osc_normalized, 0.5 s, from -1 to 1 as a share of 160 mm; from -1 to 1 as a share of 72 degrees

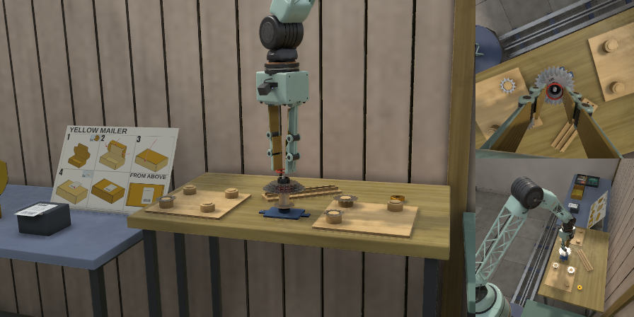R 651 -434 146, 1 -1 -100, 87 -49 1, 39. Base. Camera 228 912 463, 37 -90 -21, -93 -37 -4

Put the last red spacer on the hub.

[-0.003, -0.004, -0.030, 0.003, 0.001, 0.000, 0.65, 0.000, 0.000, 0.000]
